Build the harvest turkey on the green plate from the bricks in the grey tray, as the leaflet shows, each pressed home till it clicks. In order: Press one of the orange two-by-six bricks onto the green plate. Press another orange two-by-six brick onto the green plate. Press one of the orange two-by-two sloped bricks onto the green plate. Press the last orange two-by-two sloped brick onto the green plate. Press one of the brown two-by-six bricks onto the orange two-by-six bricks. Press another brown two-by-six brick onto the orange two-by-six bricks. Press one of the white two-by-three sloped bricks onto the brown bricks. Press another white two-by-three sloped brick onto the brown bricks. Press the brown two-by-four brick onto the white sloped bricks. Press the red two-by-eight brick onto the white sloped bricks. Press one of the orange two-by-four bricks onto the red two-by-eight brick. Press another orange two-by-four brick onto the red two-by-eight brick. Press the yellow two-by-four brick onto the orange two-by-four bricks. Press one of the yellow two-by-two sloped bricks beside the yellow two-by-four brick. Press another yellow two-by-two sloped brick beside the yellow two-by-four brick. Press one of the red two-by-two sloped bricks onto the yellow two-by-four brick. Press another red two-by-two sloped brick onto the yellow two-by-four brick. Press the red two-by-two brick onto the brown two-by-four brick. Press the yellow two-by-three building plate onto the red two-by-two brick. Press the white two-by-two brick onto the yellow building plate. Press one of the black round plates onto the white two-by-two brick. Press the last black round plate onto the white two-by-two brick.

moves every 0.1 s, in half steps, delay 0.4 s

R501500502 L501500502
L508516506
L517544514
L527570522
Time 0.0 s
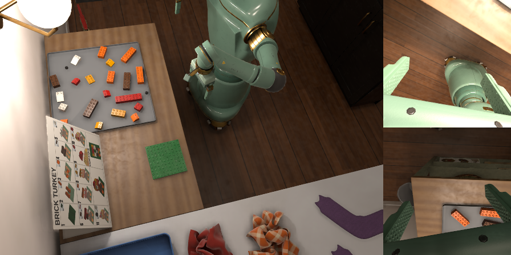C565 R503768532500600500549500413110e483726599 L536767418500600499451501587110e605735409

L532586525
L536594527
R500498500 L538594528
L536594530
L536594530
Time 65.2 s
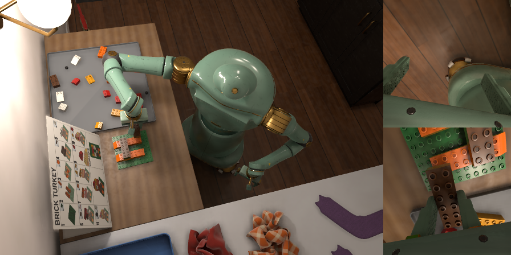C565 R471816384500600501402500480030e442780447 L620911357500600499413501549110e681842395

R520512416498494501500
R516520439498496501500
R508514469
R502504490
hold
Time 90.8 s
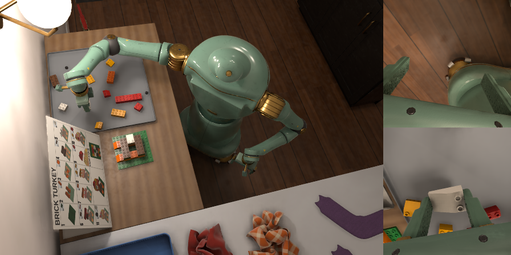C565 R416816411500600501477499597047e437783474 L616911376500600499413501549110e676842413

R573498429499498498500
R573498429500498500500e512490431
R573496429
R573494429
R573498429499498498500
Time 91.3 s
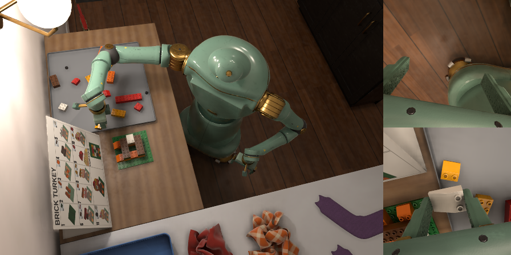C565 R437815391500600501476500597047e438782457 L616911376500600499413501549110e676842413

R573500429
R570502431498498501500
R557508443498498501500
R541516459
R521512479
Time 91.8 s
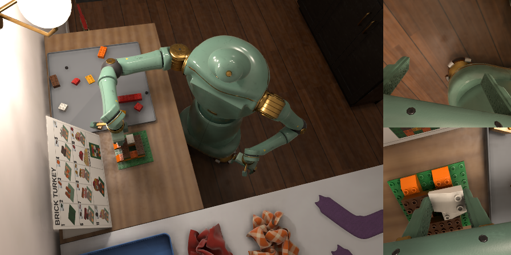C565 R457815371500600501474499597047e445780436 L616911376500600499413501549110e676842413

hold
R501498502
hold
hold
hold
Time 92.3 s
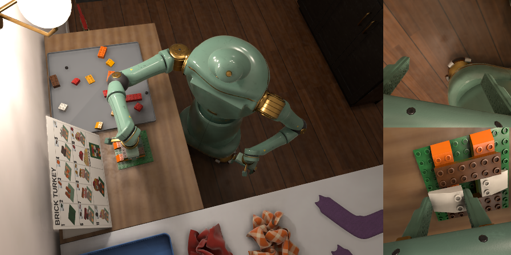C565 R468818359500600501473499596047e450781426 L616912376500600499413501549110e676842413

hold
R500498503
hold
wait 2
R503504500496498511500
R503508500493496522500e498492504
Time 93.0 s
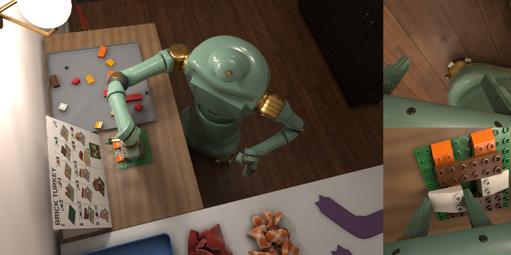C565 R468818359500600500473500596047e450781426 L616911376500600499413501549110e676842413

R503512500e498494504
R501514502498498504500
R501512502
R504504502
R504502502502500499500
R501504502502500496500
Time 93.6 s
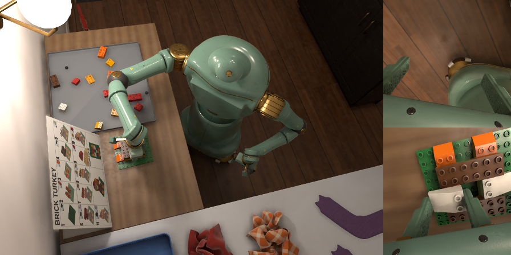C565 R469820359490599497472500596047e450781427 L616911376500600499413500549110e676842413

R501508502504500489500
R501510502504502483500
R501512502502500487500
R498512501500500494500
R500508500
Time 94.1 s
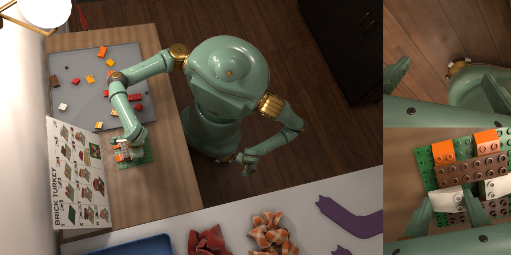C565 R469822359492600498471500596047e450782427 L616912376500600499413500549110e676842413

hold
R500500500
R500502503
hold
hold
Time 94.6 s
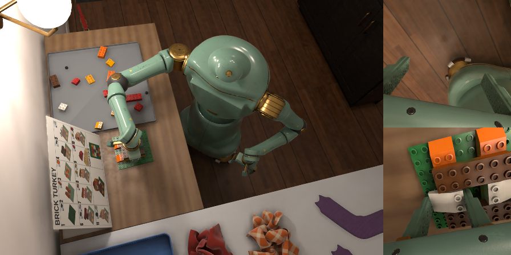C565 R469825359500600500472500596047e449785427 L616911376500600499413501549110e676842413

R500508500
R500514500
R500520500
R500522500
R501520502
hold
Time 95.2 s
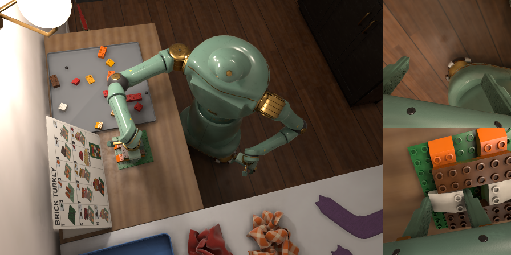C565 R469825359500600500472500596047e449785427 L616911376500600499413500549110e676842413

hold
R500508500
R501500502502500499514
R501498502500500500510
hold
R500496503500500500500
R498492501
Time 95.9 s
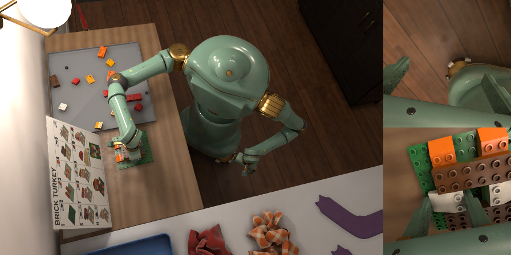C565 R469826359500600500472500596061e449785427 L616912376500600499413500549110e676842413

R498466501502504499500
R494440508502512499500
R469446537500534497505
R443468565499556496509
R429488580500566494500
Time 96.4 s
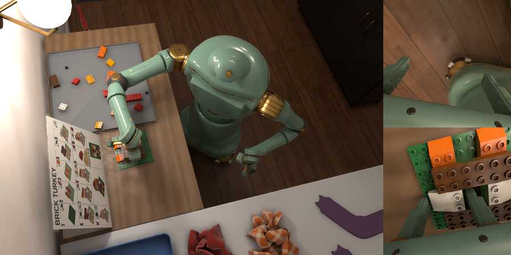C565 R469823359500600500473500596057e450783427 L616912376500600499413501549110e676842413

R427498581500566494508
R426504582502566496500
R426504582500566497500
R426504582499566496500
R426504582499566496500
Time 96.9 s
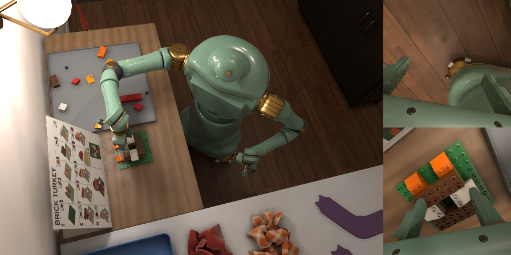C565 R454815376504600499521501598074e441782444 L616911376500600499413500549110e676842413

R425504581497566497500
R425504578497566497504
R423504577497564497500
R421504576497564497497
R419502575497566500500
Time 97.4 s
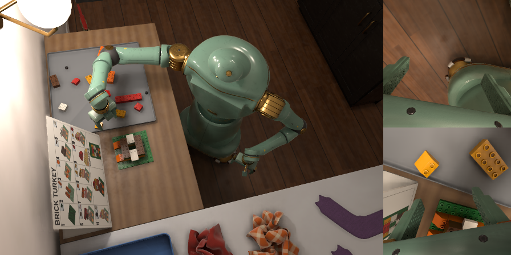C565 R434816398505600493576500565074e437786469 L616911376500600499413500549110e676842413

R420502572497566500500
R418502571497564500500
R415504570496564501500
R415504570496566501500
R416502568497566503500
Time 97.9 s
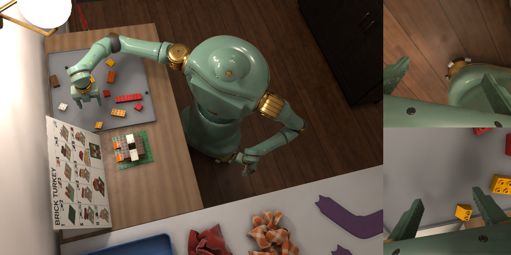C565 R412817419501599488600500508075e439787487 L616911376500600499413500549110e676842413

R414504566498564504500
R413504567498564504500
R413502567498566501500
R417504563501564502500
R432514550501554502500
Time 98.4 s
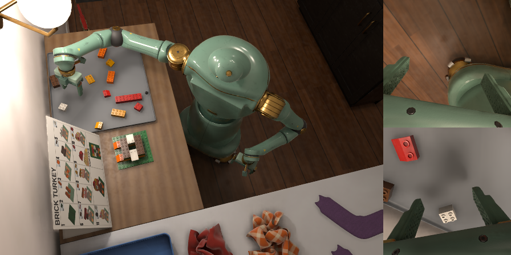C565 R388818438492599486585500448075e441787494 L616911376500600499413500549110e676842413

R450520537501542502500
R473514521501524502500
R491504505
hold
hold
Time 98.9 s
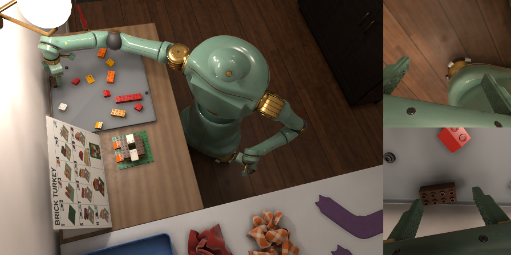C565 R368821454486599492545499411075e439787487 L616911376500600499413501549110e676842413

hold
hold
hold
R502498499
hold
hold
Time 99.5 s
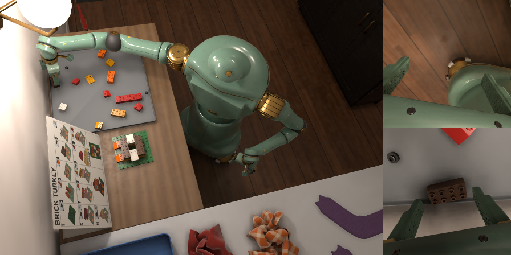C565 R367822454485599493543500410075e439787487 L616911376500600499413501549110e676842413

hold
R496506498500500500503
R492514499
R494524500
R497530500
R498524501
R501512502498500501460
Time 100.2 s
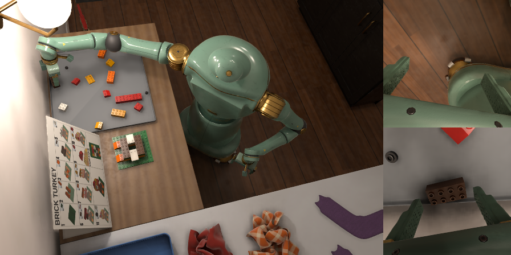C565 R366823454485599493543500410078e438788486 L616911376500600499413501549110e676842413

R501502502498500501460
R500498500500500500460
R500498500500498500490
R502494499500496500490
R510472494500486500490
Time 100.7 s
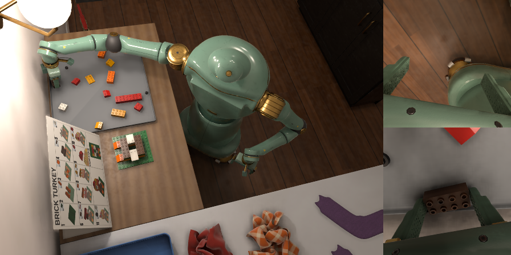C565 R366828454484598492543500410063e439789487 L616911376500600499413501549110e676842413

R524450482500472500500
R548456461501454502500
R569474443500438500500
R581488435499432498500
R584492432499430498500
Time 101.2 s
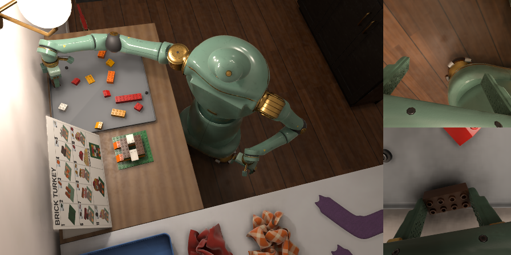C565 R368823452485598491553500415062e439788487 L616911376500600499413501549110e676842413

R584492432499430498500
R584492432500430497500
R586494431500430497500
R585494430499430498500
R585492430499428498500
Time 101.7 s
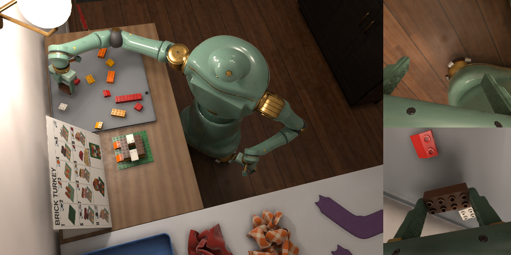C565 R389818434492598484593501463062e440787493 L616911376500600499413501549110e676842413

R583492431500428500500
R582492429500430500500
R580492431499432498500
R580492431499432498500
R579492429500432500500
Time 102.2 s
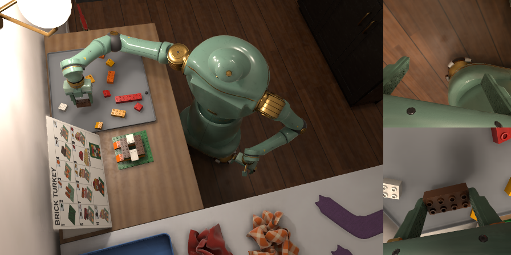C565 R412816415504599484596500529062e438789485 L616911376500600499413501549110e676842413

R578492428500432500500
R576492426500430500500
R575492425500430500500
R572492422499432498500
R568494420499432498500
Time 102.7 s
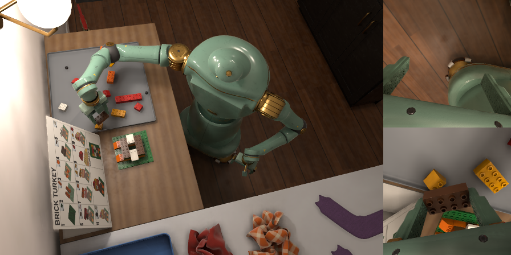C565 R434815395514599491557500582062e437788466 L616911376500600499413501549110e676842413

R561496421498434501500
R551504430498442501500
R536512447497454500500
R519512473497476500500
R505504493
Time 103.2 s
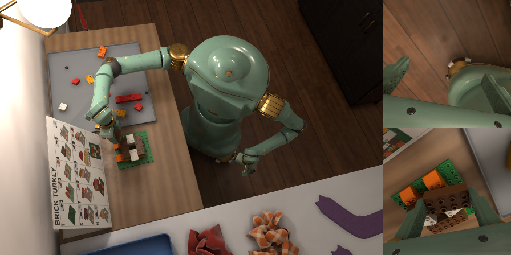C565 R453813373517598502494499600062e442781441 L616911376500600499413501549110e676842413

hold
R498498501500500500500
hold
R501498502
R501500502
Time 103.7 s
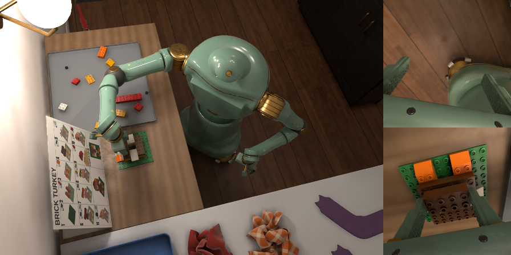C565 R458816366517598505473500596062e446780433 L616911376500600499413501549110e676842413

R501508502
R501514502
R500510500
R499504498
R502502499
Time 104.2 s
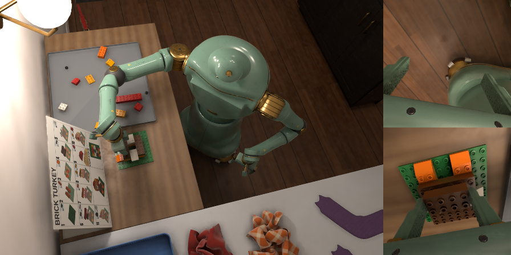C565 R458816366517598505473500596062e446781433 L616911376500600499413500549110e676842413

R503502500
R503502503
R501502504
R500504503
R500506500
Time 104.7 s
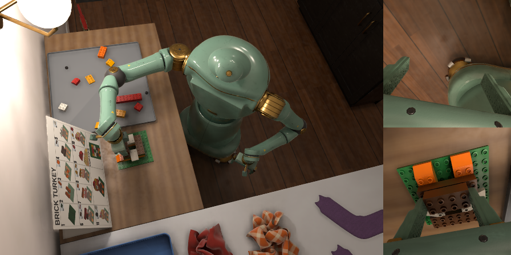C565 R458818366516599505473499596062e446782433 L616911376500600499413501549110e676842413

R500512500
R500520500
R500528500
R500534500
R500528500
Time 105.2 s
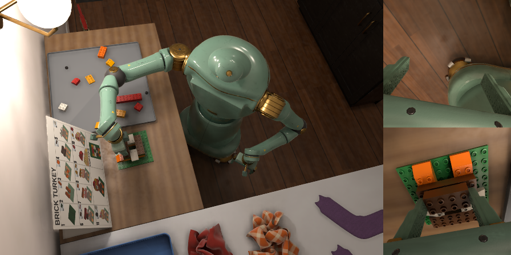C565 R458818366516599505473499596062e446782433 L616911376500600499413500549110e676842413

R500526500502500499500
hold
hold
R500512500
R500500500502500499514
R500498500502500499511
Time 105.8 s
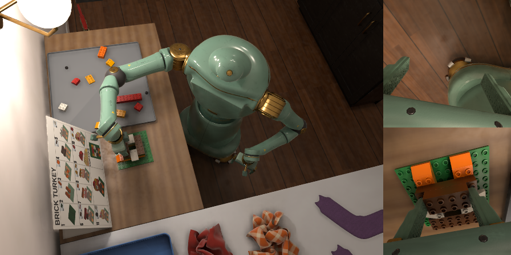C565 R458819366516599505473500596062e446783433 L616912376500600499413500549110e676842413

R501490502
R501468507498500501500
R500450516497500503495
R499456548497502505500
R498474584498502507480
R496490599498502507500
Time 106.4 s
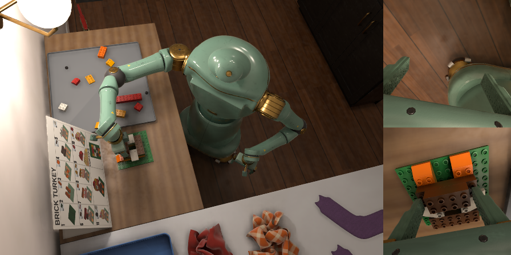C565 R458816366517598505473499596073e446781433 L616911376500600499413501549110e676842413

R497500600500504506500
R498504602501504507500
R497504603501502507500
R498504605500502506500
R499504603500504506503
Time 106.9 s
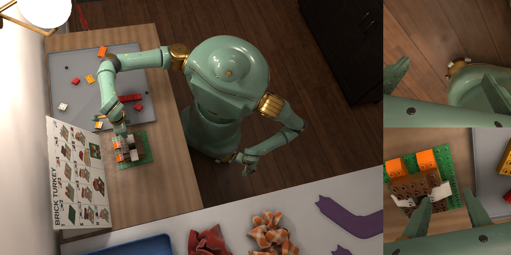C565 R458810387510599502475501597048e439779453 L616911376500600499413500549110e676842413

R498504602501504507500
R497506600501502507495
R498516599500502506500
R499530591500502503500
R498542562501502502500
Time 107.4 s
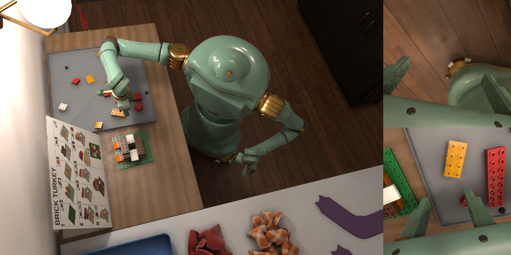C565 R457811415503600500478500598051e438782480 L616911376500600499413500549110e676842413

R499546533
R500530513502502499500
R501510504
hold
hold
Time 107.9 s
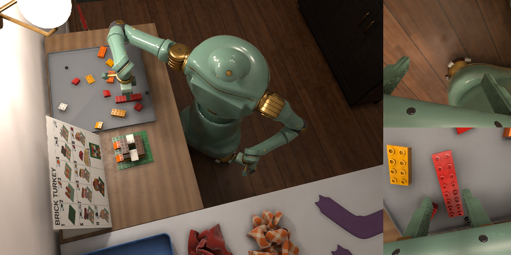C565 R456820434500600500479500598046e444784503 L616911376500600499413500549110e676842413

R502510499
R502522496
R502528499
R501530502
R501522502
R500512500500500500460
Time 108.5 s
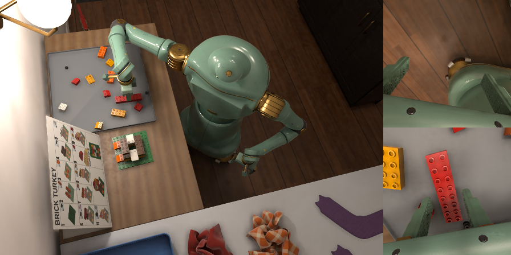C565 R457823435500600500480500598046e444785503 L616911376500600499413501549110e676842413

R500504500500500500460
R500500500500500500468
hold
R500494500500498500500
R503474495500490500500
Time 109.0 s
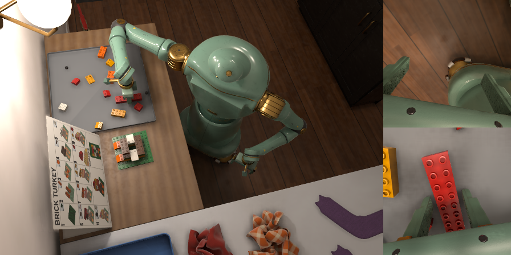C565 R457829434500600500480500598031e445785504 L616911376500600499413500549110e676842413

R510452484500478500500
R523450456500460500500
R533460432500446500500
R540470418500440500500
R540476415500440500500e480484391
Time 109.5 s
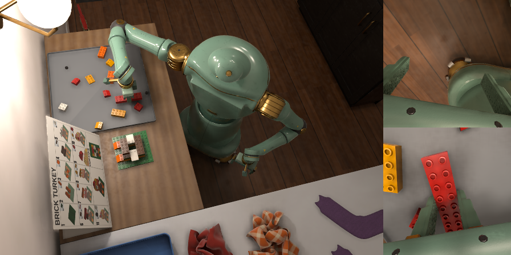C565 R458823433500600500472500596030e443785501 L616911376500600499413501549110e676842413

R536480413498440501500e491478394
R531480410497438500500e499478401
R527478408497438500500e507474404
R521478408499440498500
R515478408499440498500
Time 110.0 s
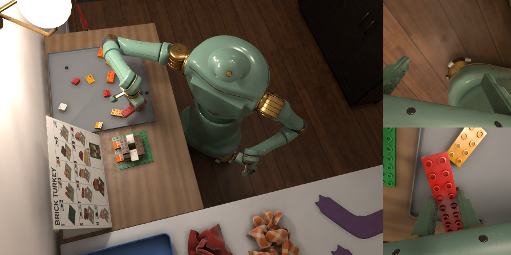C565 R468815411500600501425499566030e437781472 L616911376500600499413501549110e676842413

R511482406497438500500
R508492406497440500500
R505506411497442500500
R502526438497450500500
R501540467497462500500
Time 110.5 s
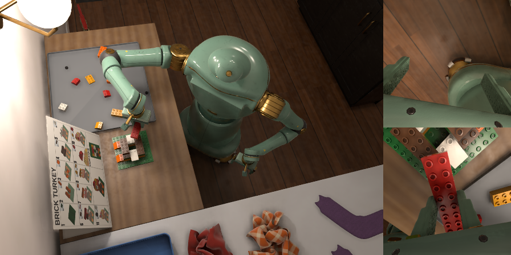C565 R473810385501600501401500513030e441773446 L616911376500600499413501549110e676842413

R499528490497480500500
R499510498498494501500
hold
hold
hold
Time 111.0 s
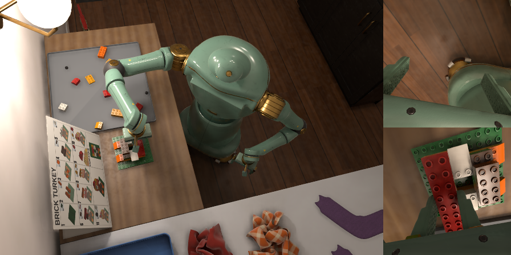C565 R474816371500600501404501473030e446773435 L615912376500600499413501549110e676842413

hold
hold
R500498503
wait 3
R500508503
R500514503
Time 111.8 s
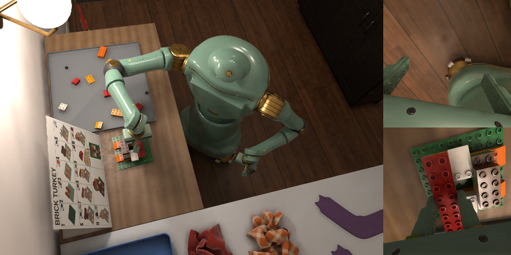C565 R474816371500600500404500473030e446773436 L616911376500600499413501549110e676842413

R498510501
R499504498
R502502499
R504502502
R503502503
R500502503
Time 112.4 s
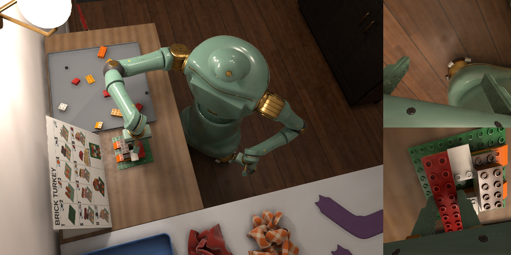C565 R473818371500600500404500473030e445775436 L616911376500600499413501549110e676842413

R500502503
R500504500
R500508500
R500514500
R500520500
R500528500
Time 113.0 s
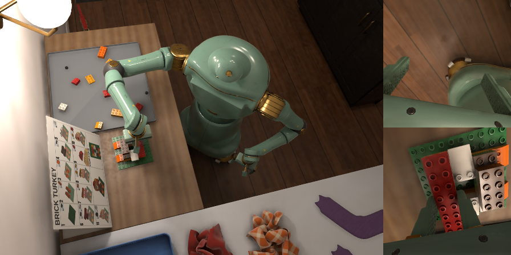C565 R474818371500600500404500473030e445775436 L616911376500600499413500549110e676842413

R498534501
R498538501
R498534501
hold
hold
R498516501
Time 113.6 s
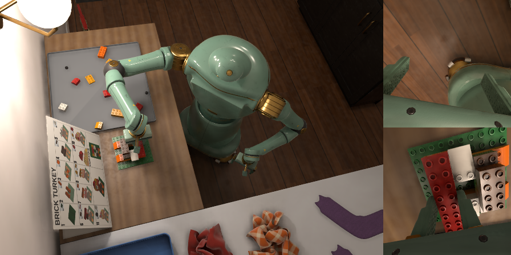C565 R474819371499600499404499473030e445776436 L616911376500600499413500549110e676842413

R498502501503500497514
R500500500502500499511
R501496502
hold
R498492501
R497470505500502500500
